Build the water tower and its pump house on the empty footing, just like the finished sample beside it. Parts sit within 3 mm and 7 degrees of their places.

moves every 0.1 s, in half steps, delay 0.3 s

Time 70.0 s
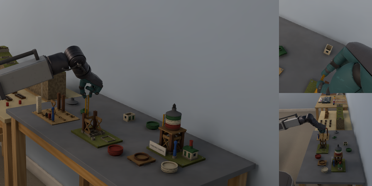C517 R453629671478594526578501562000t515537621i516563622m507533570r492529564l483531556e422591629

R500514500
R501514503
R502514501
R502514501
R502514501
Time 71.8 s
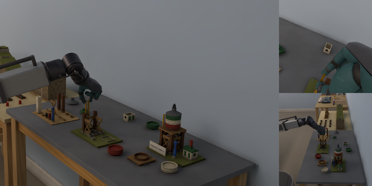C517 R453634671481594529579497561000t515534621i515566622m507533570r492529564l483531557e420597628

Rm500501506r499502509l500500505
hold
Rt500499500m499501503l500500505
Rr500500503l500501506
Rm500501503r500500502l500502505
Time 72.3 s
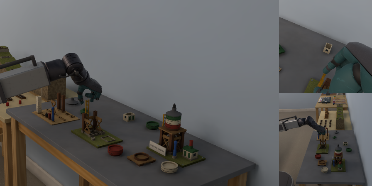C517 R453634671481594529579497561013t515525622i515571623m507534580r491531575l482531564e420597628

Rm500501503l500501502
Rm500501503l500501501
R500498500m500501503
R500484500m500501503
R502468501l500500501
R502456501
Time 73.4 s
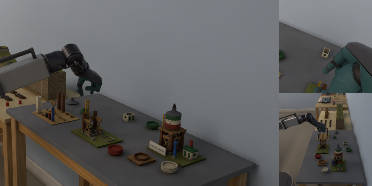C517 R453624671482594529579497561014t515524622i515571623m506536587r491531578l482532570e420588628

B500499500
B502492500
B505479500
B509465501
B512453501
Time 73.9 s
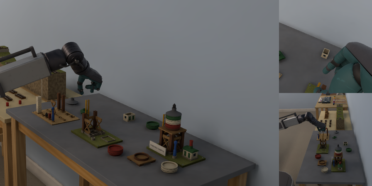C517 R453624671482594529579497561014t515524622i515571623m506536587r491531578l482532570e421588627

B514446501
B514443500
B514445501
B512451501
B510461501
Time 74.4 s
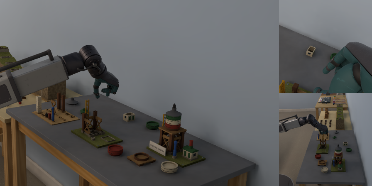C517 R475624658481594529579497561014t515524622i515571623m506536587r491531578l482532570e443588615

B506476500
B503491500
R493498505501500498500
hold
hold
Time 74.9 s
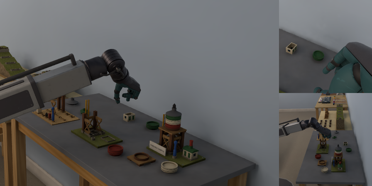C517 R491624649481594530579497561014t515524622i515571623m506536587r491531578l482532570e458588606

hold
hold
R502500501
hold
hold
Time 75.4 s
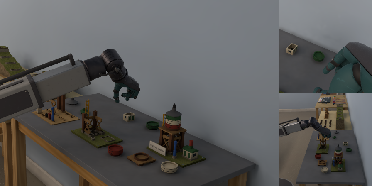C517 R490624649482594530579496561014t515524622i515571623m506536587r491531578l482532570e457589606

R502490510498500499500
R504482527496500498500t500496500i500504500
R507486560491498495500t500493500i500507500
R509498590489498492500t500490500i500510500
R510510607487498491500t500489500i500511500
R513520610485498490500t500490500i500509499
R511530609485498490500
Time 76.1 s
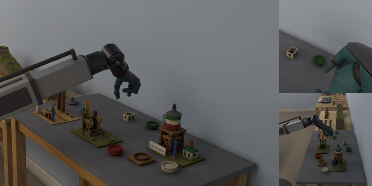C517 R491622658484595526579497562022t515520622i515576623m506536587r491531578l482532570e458585612

R510536607487500491500
R509542604487500491500
R511548600488498489500
R510560598489498492500
R509568590489498492500
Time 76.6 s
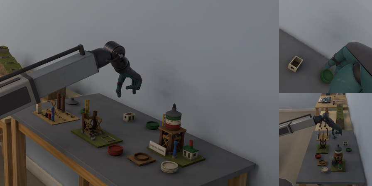C517 R494630689492599511578499563038t515508622i515586623m506536587r491531578l482532570e460589648

R507578578490498493500
R504582561492500494500
R506572537496500495500
R502556517
R501532503
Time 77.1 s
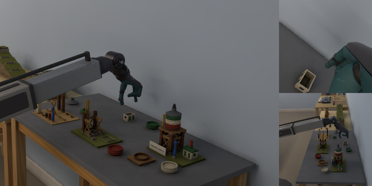C517 R496649711499600501577501564038t515508622i515586623m506536587r491531578l482532570e460603673

hold
hold
hold
hold
hold
hold
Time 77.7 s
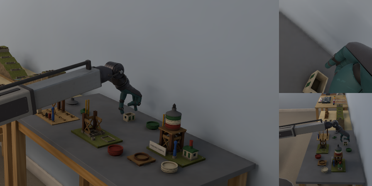C517 R497656713500600500576500565038t515508622i515586623m506536587r491531578l482532570e460610675

R503500499
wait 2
R501498498
R501500498t500502500i500497500
R501508498t500505500i500494500
R499516497t500509500i500491500
R499518497t500510500i500493500
R501518498i500494500
R501514498t500505500i500495500
R501510498t500494500i500498500
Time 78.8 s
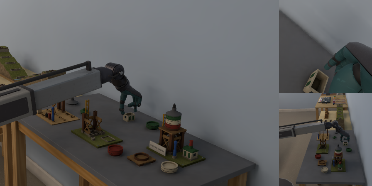C517 R496658713500600500576500565028t515515622i515579623m506536587r491531578l482532570e460612674

Rt500499499i500493500m500499498r500500498l501500499
Rt501506498i501487499m500498496r500499496l502499496
Rt501514497i502484498m500498496
Rm500498496r500499496l502499496
Rt501516497i502485497m500498496r500499496l501499496
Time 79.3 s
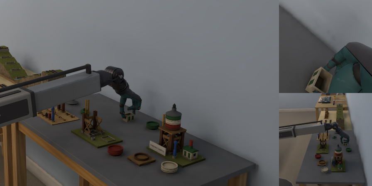C517 R496661713500600500576500565023t515516622i515573623m506536586r491531578l482532570e460614674

Rm500498496r500499496l501499496
Ri501485497m500499496r500499496l501499496
Rm500499496r500499496l501500497
Rm500499496r500499496l501500497
Rm500499496r500499496
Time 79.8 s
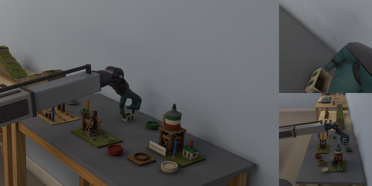C517 R496661713500600500576500565020t515517622i516571623m507533580r492529572l483530562e460614674

R502496501m500499496r500499496l500501498
R501482498501502498500
R500466496501504498500m500500497r500500497l500501499
R494444481500512500500
R492430464499524502500
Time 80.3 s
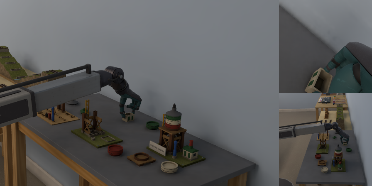C517 R497661713500600500576500565019t515517622i515571623m507531574r492528567l484530558e460613674

R487438451500534500500m500501498r500501498
R486458445500538500500
R484470444498538499500
R486478445497538501500
R484484444499540502500
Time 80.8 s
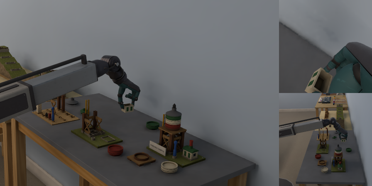C517 R494646705500600501588499548019t515517622i515571623m507532570r492528565l483531557e453601669

R484488444500540500500
R484492444498538499500
R484494444497538501500
R486496445497540501500
R486498445499540502500
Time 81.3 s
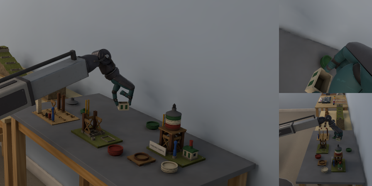C517 R490641690501600501599499515020t515517622i515571623m507532570r492529565l483531557e445597663

R484502444499538502500
R484504444497538501500
R486506445498540499500
R486508445500540500500
R484512444499538502500
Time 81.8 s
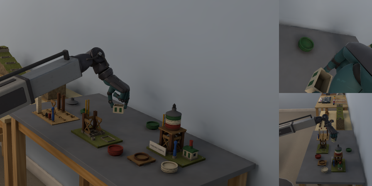C517 R485640675500600501598500480020t515517622i515571623m507532570r492529565l483531557e440597659

R484514444497538501500
R487520443497540501500
R487524443499540502500
R486534445499538502500
R487542448499536502500
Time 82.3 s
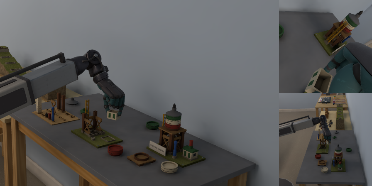C517 R481643660501600501585500447020t515517622i515571623m507532570r492529565l483531557e438600654

R491546461497528501500
R494544477497516501500
R498530490499506502500
hold
hold
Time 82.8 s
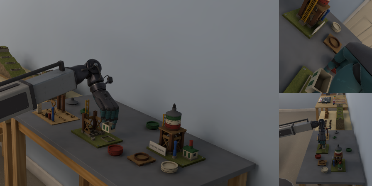C517 R478653648501600500565500424020t515517622i515571623m507532570r492529565l483531557e438609649

hold
R503504504
R502508505
R503512504
R502512501
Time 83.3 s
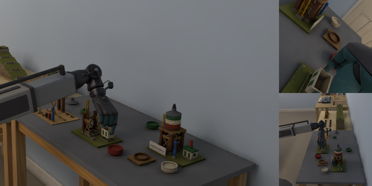C517 R477656647500600500564500423020t515517622i515571623m507532570r492529565l483531557e439610649

R502512501
R502510501
R500508500
R501506498
hold
